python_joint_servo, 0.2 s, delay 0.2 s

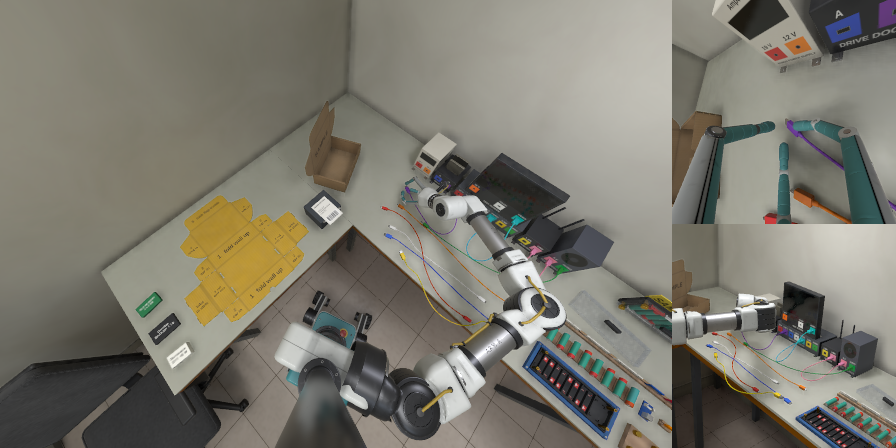R joints 99 41 -104 80 -82 31 -8, 787 -56 30, 53 48 -70, -51 -47 -72, 32, tips 0 -22 199, 20 11 199, -19 11 200. Torso joints 231. Base. Camera 166 16 928, 34 16 -93, 42 -91 -1
arm.servo_j([1.733, 0.720, -1.817, 1.391, -1.432, 0.538, -0.134])
arm.gripper.move(0.032)
arm.move_thumb(0.000, -0.022, 0.199)
arm.move_index(0.020, 0.011, 0.199)
arm.move_middle(-0.019, 0.011, 0.200)
torso.move(0.231)
base.move(0.000, 0.000, 0.000)

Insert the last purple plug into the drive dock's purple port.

arm.servo_j([1.739, 0.723, -1.818, 1.391, -1.426, 0.555, -0.137])
arm.gripper.move(0.030)
arm.move_thumb(0.000, -0.020, 0.199)
arm.move_index(0.018, 0.010, 0.199)
arm.move_middle(-0.017, 0.010, 0.200)
